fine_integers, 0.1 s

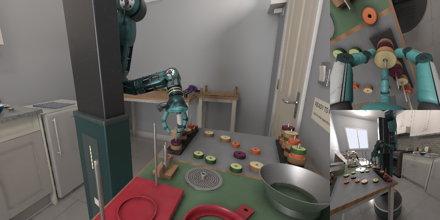R 117 -202 950, 0 -1 -100, 65 76 0, 43, tips 0 -29 151, 27 16 151, -24 14 150. Base. Camera -469 -625 1231, 75 62 -25, 64 -77 -2
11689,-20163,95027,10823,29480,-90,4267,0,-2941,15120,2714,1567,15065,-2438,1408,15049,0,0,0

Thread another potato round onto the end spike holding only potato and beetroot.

11586,-20042,91824,10849,29508,20,2779,0,-778,14242,-7,12,13740,142,-81,13710,1,0,-1
